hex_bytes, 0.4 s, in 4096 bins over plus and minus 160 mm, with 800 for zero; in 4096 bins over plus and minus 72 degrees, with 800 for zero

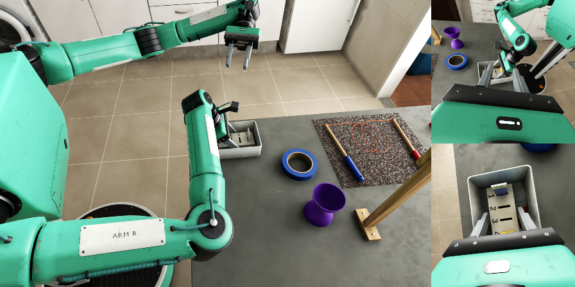R 44 680 569, 54 84 5, 10 0 -100, 65. L 54 467 704, -22 43 -88, -97 0 24, 44. Camera 1507, -2 78 63, 100 3 0

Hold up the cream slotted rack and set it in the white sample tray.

9C88004E280080080069480080080080080080099A
